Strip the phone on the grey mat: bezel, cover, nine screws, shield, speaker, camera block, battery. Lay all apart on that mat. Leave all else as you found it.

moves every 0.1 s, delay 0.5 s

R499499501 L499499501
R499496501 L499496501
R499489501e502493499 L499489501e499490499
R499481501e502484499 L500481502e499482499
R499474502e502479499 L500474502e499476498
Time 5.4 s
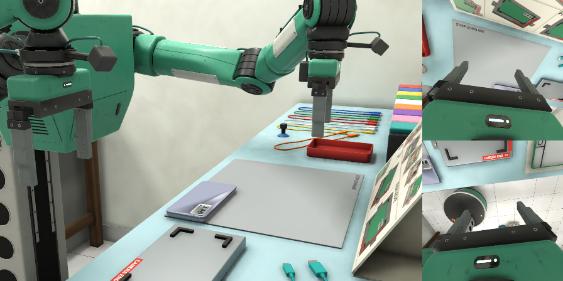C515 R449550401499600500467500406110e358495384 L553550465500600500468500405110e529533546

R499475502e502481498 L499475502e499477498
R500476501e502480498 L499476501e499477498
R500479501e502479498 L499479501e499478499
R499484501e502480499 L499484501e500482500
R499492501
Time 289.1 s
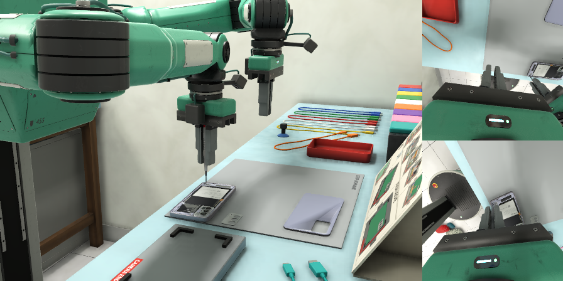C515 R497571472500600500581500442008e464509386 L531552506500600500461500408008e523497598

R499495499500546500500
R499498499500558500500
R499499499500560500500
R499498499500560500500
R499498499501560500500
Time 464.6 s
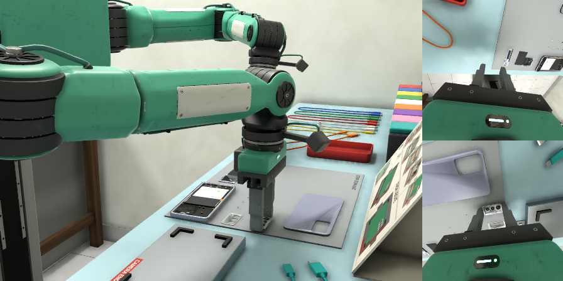C515 R521583428500600500460500409043e449521370 L529564525491597478464476410034e509505624

R499497500501500499500 L522499551507501497500
R498487501507499497500 L521501548507501497500
R495477502514499494460 L519505544507501497500
R488479506518499493460 L514509534
R480488510518500493460 L509510524502500499500
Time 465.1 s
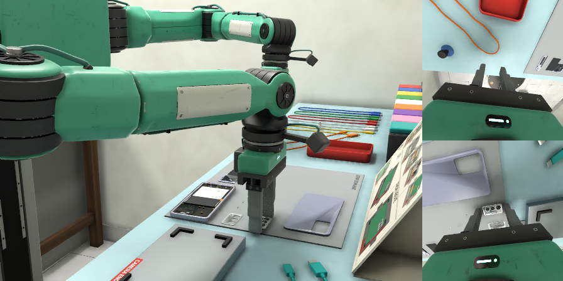C515 R521583428500600500460500409054e448521371 L541564552496599490463489408034e497506636

R474495514518499493479 L505507513
R471497515518499492500
R470498516519499492500
R470498515519499493500
R470497515518499493500
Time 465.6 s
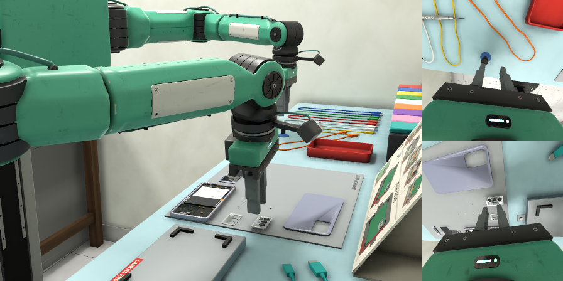C515 R519576430507598516461517410021e441522365 L550566573499600500461499408034e489507642

R471498515518500493500
R475501513516500494500
R480505510512499495500
R489504505507499497500
R495501502
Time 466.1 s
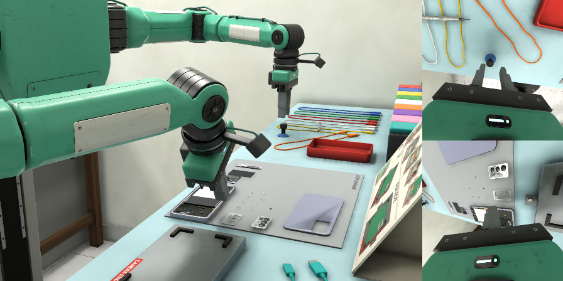C515 R505575438518586547467550420000e421530355 L552568576500600500461500408034e488507643

hold
hold
hold
hold
hold
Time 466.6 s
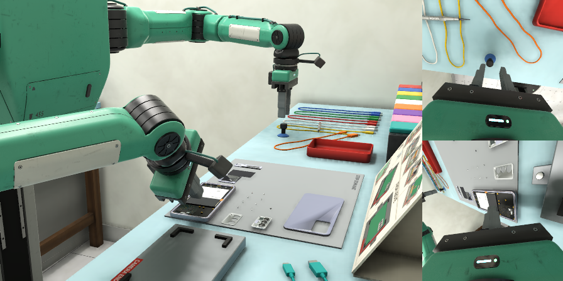C515 R494575444525571566473570434000e406537352 L551568576500600500461500408034e488507643

R499504501 L500507503
R500508502 L500515505
R500510501 L500517505
R499508500 L500513502
R498508500 L499510500
R498507500e500503500 L499508500e503498498
Re502501500 L499505500
hold
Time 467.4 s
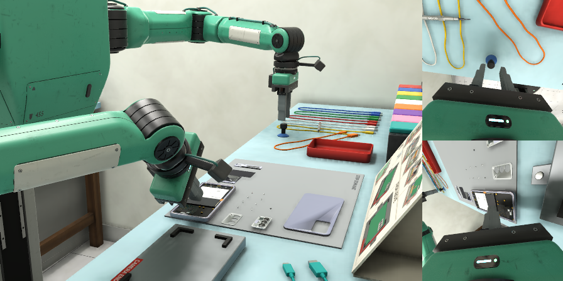C515 R494577444525571566473571435000e405538352 L552571577500600500461500408034e488508643

R499503500
L499499500500500500466
hold
hold
hold
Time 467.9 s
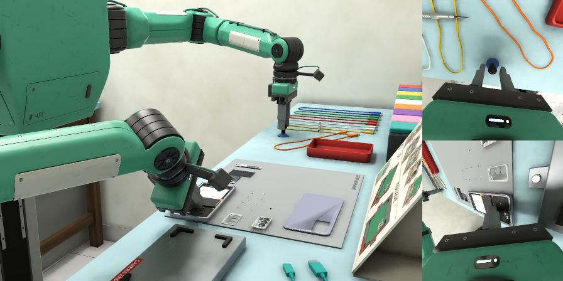C515 R494580444526570566473571435000e405539353 L552577578500600500461500408034e488508643

hold
hold
hold
hold
hold
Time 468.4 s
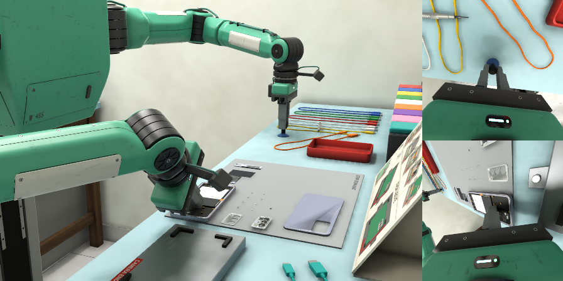C515 R494580444525570567473571435000e405539353 L552577578500600500461500408018e488508643

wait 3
L499493499
L499486497
L494473488
L489465476500499500500
L483472462
L479487454
L476497449500499500500e525495479
L476499448e527492476
L476499447e529493473
L476499447
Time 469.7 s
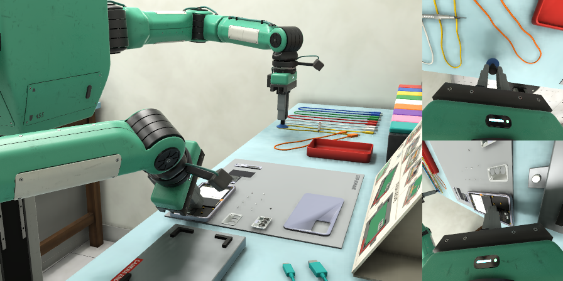C515 R494580444525570566473571435000e405539353 L550568573500600500462500408018e489507642

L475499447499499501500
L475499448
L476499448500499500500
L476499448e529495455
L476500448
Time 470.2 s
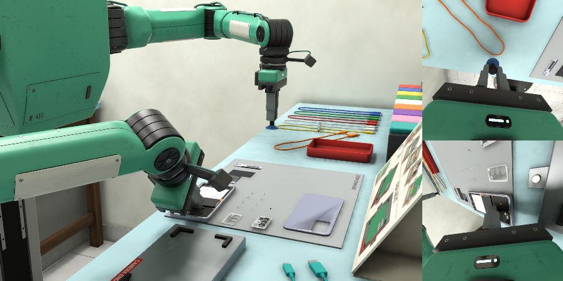C515 R494580444525570567473571435000e405539353 L539565547500600500463501407018e502504632

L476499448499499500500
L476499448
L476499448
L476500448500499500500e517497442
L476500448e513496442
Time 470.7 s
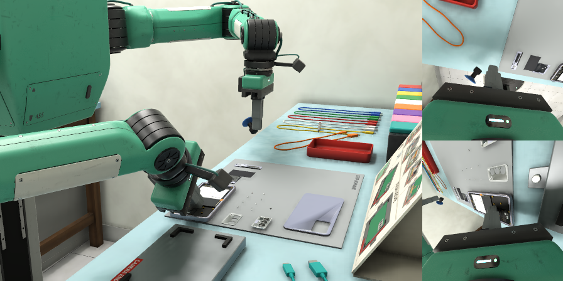C515 R494580444525570567473571435000e405539352 L527565520500600501465501406000e517503611

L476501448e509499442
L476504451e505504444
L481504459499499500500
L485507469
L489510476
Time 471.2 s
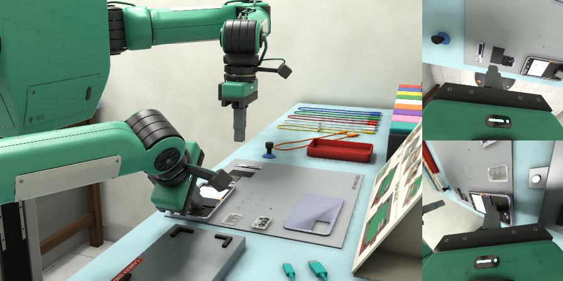C515 R494580444525570567473571435000e405539353 L515565493500600501466501406000e529502583

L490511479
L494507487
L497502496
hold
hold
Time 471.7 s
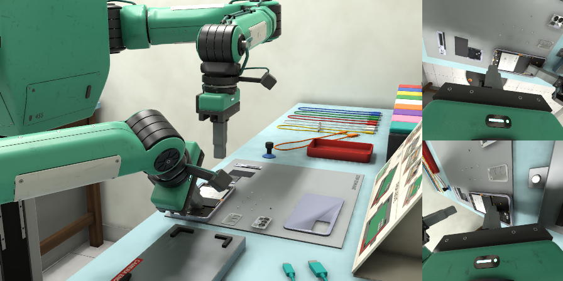C515 R494580444526570567474572435000e405539353 L505567469500600501467501405000e531502557

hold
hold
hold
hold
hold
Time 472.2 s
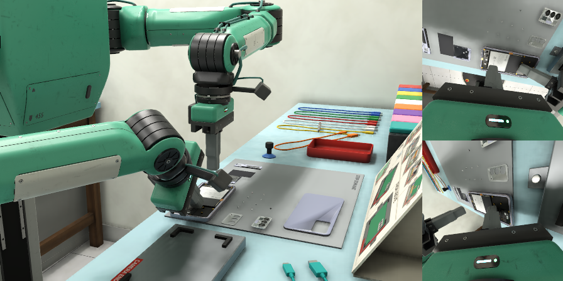C515 R494580444526570567474572435000e405539353 L502570463500600500467500406000e531505550

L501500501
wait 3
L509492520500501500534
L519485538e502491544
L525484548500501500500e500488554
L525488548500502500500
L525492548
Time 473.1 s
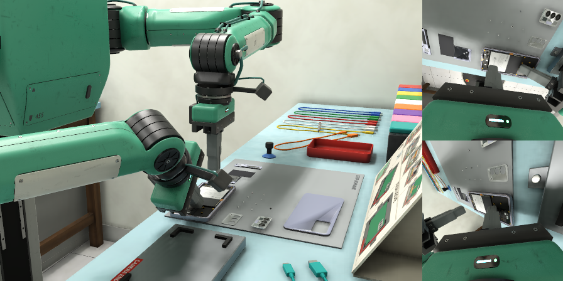C515 R494580444526570567474571435000e405539353 L503570464500600500467500406000e531505551

L526495548500501500500
L525498548500501500500
L525499549501501500500e486501549
L525499549501501500500e483499549
L526500548500501500500e481500546
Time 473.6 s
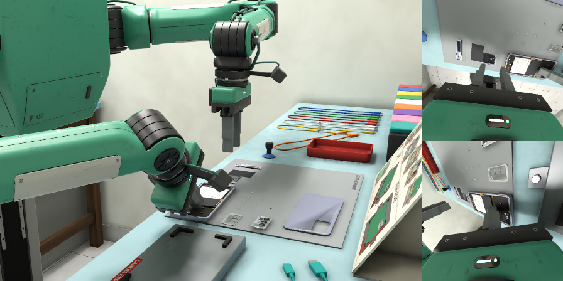C515 R494580444526570567474571435000e405539353 L511565481500600500465500406034e531501571

L524503546500502500500
L523505542
L517510533
L512511523
L506507512
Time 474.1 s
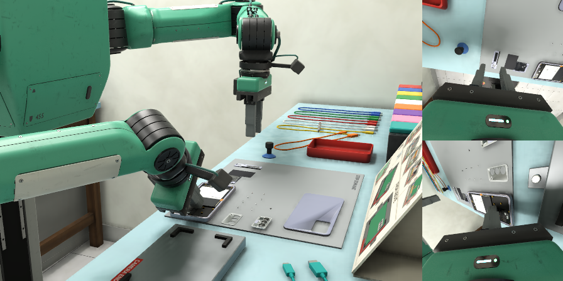C515 R494580444526570567474571435000e405539352 L525564506500600500463500407034e524501598

hold
L499500500
hold
hold
hold
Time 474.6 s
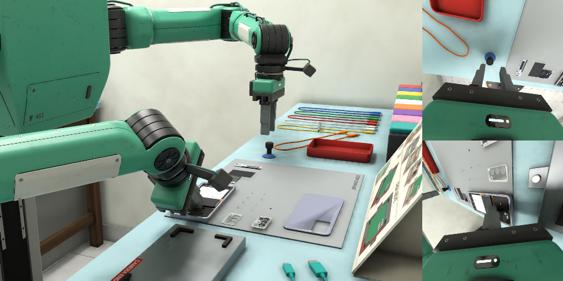C515 R494580444526570567473571435000e405539352 L535568526499600499461499408034e515504615

hold
hold
hold
L499499499
L499499498
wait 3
L502508501
L504515502
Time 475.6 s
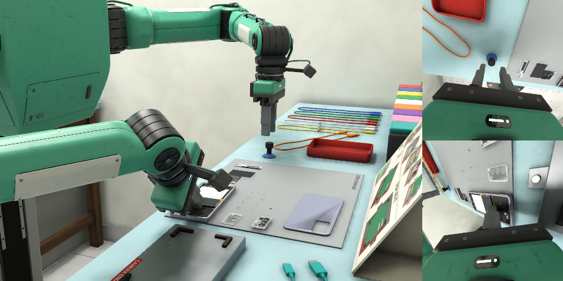C515 R494580444526570567473571435000e405539353 L535568526500600500462500408034e514505616

L503517502
L501513501
L499511500
L499509500
L499505500
hold
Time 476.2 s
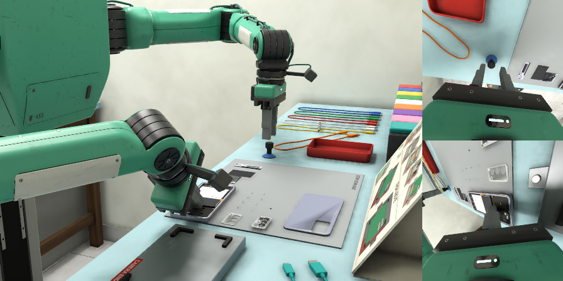C515 R494580444526570567473571435000e405539353 L536571526500600500462500408034e515506616

hold
L499500500500500500466
hold
hold
L500499500
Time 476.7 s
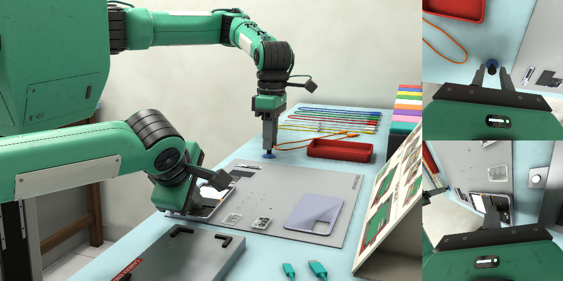C515 R494580444525570567473571435000e405539352 L537577527500600500462500408034e515508615

hold
hold
hold
hold
hold
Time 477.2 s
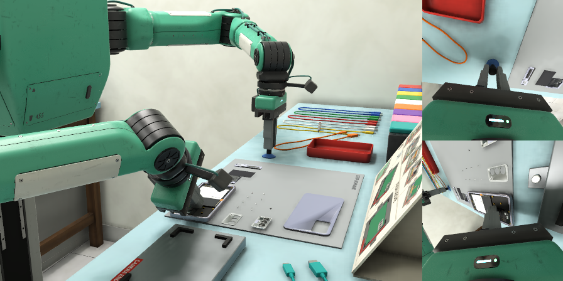C515 R494580444526570567473571435000e405539353 L536577527500600500462500408018e515508615

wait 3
L499494500e502495499
L498488498
L494478491
L489473482501499500500
L485478473
L481488466500499500500e516493470
L478495462500499500500
L477497461500499500500
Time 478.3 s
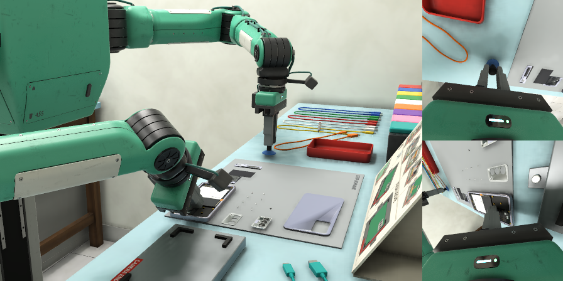C515 R494580444526570567473571435000e405538353 L536574526500600500462500408018e515507615

L477498461499499500500
L478499461499499500500
L478499461e513499459
L477499461500499500500e511496456
L477499461500498500500
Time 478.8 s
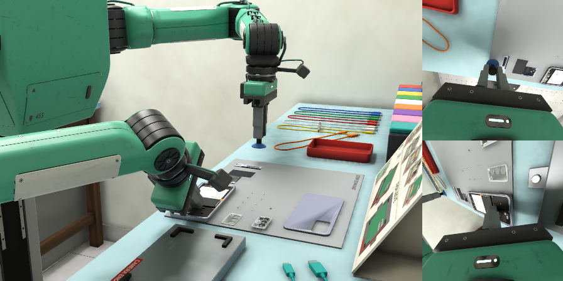C515 R494580444526570567473571435000e405539352 L529567512500600501463500407018e522503603

L478500461
L478499461499499500500
L478502463499499500500
L481504468
L485506474e500501470
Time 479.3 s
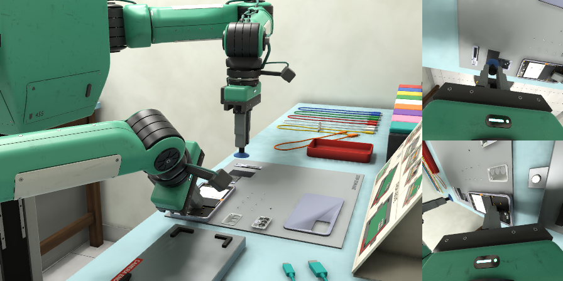C515 R494580444526570567474571435000e405538353 L516566489500600501465501406018e529502582

L487507478
L489507480
L492505488
L497502496
hold
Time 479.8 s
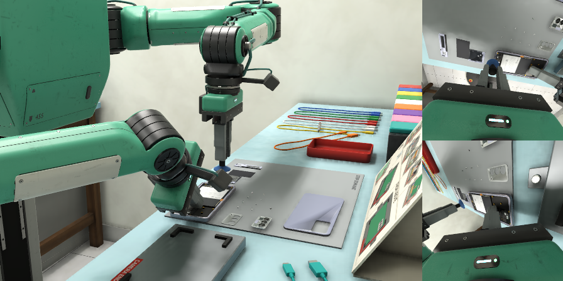C515 R494580444526570567474571435000e405539353 L506567470500600501467500406018e531503560

hold
hold
hold
hold
hold
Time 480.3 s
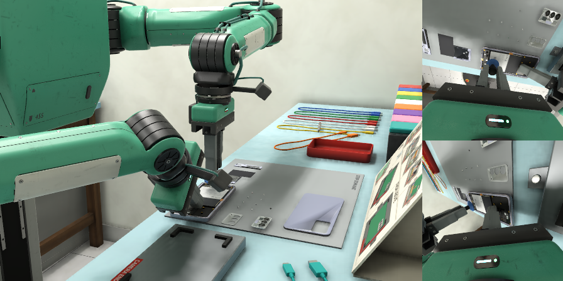C515 R494580444526570567474572435000e405539353 L503570463500600500467500406018e531504551

hold
L500499502
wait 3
R499505500 L499504500500499500500
R499507500 L499508499500498500500
R499509500 L499509499
R499511500 L499508500
R499512500 L500508501
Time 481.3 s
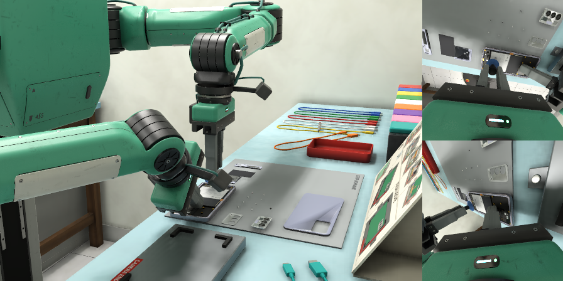C515 R494580444526570567474571435000e405539353 L503570464500600500467500406018e531504551

R499514500 L500507501
R499516500 L501504500
R499518500
hold
hold
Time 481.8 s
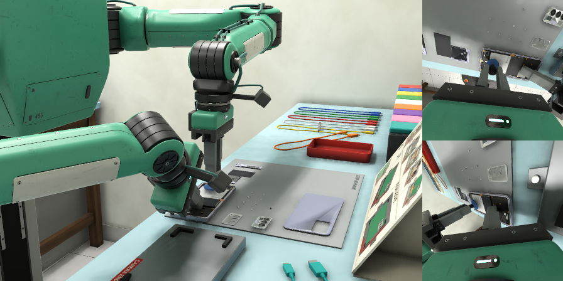C515 R494580444526569567474572436000e405539353 L502574464500600500468500405018e531506550

L500500500
L500498500
L500496500
L500495500
L500494500
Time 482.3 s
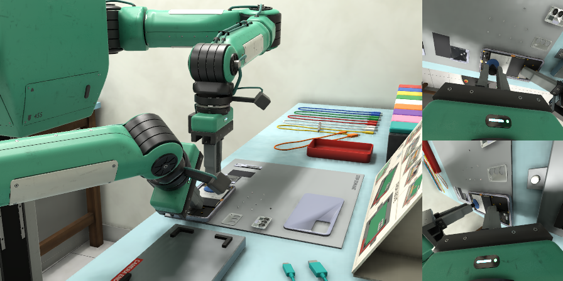C515 R494580444527568568475573437000e405540353 L502575464500600500468500405018e531507550

L500493500
hold
L501498500
hold
hold
hold
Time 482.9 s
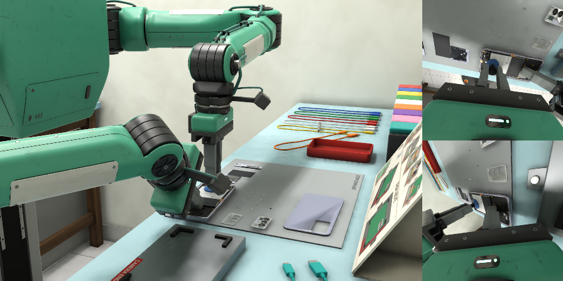C515 R494580444527568568475573437000e404540353 L502574463500600500468500405018e531507550

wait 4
L501500500
hold
hold
hold
R499510500
R499503500
R499495500
R498488500 L499497501
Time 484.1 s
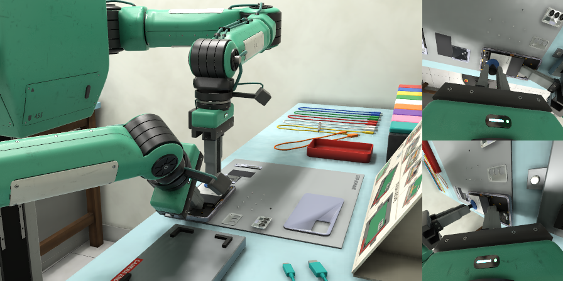C515 R494580444527568568475573437000e404540353 L502573463500600500468500405018e531506550

R497478497 L500492503
R495472493499499500530 L503487507
R495469489 L511487513500501500500
R493469486 L521491519500502500500
R492469481 L533495525500502500500e501495532
R490469477 L541498529500502500500
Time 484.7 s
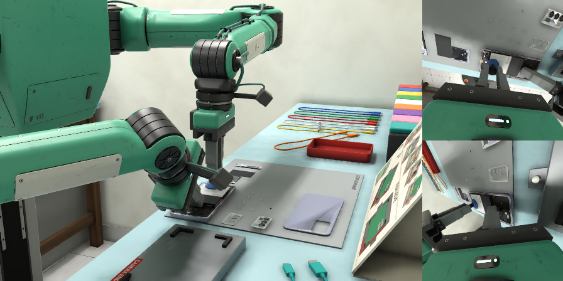C515 R494578444525570567473571435000e405539352 L503573463500600500468500405018e531506550

R490469475 L544499531500502500500
R490471476e484483495 L544501531500502500500
R494481485 L544500531500502500500
L543501530500502499500
R499500501 L538504527500502499500
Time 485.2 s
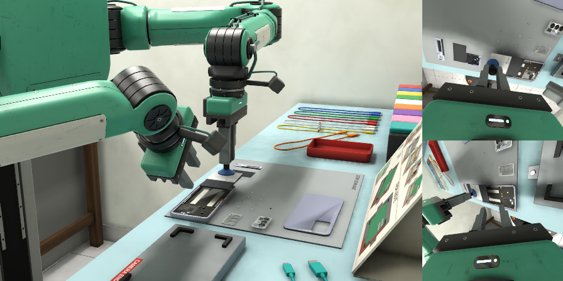C515 R491563437525571566474571435030e400531349 L511568470500600500466500406018e531503560

L529508521
L516514512e499506506
L505518504e500506500
L500515501
L499510500
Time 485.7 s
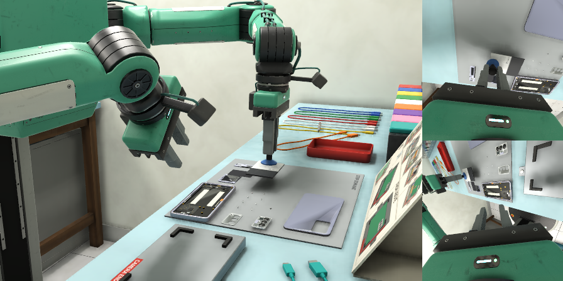C515 R488552427525571566474571434030e393525347 L534568486499600500463500407018e530504578

hold
hold
hold
hold
hold
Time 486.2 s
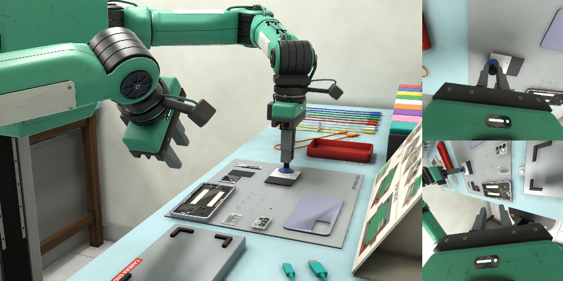C515 R487552427525571566473571435030e393525347 L542575492500600500462500408018e529507582

L498501500506500498500
L498500498513500494500
L497499497517500493500
L497499496516500493500
L497497497508500497500
L498495499498500501500
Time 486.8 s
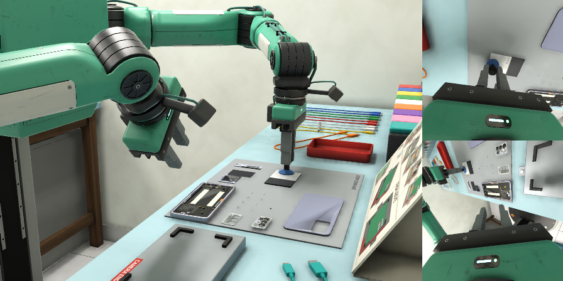C515 R488552427525571566474571434030e393525347 L542575492500600501462501408018e529507582

L500491502491500504500
L500490505488500505500
L501490506488500505500
L502491505488500505500e496503524
Re502500500 L501495503492500503500e497501516
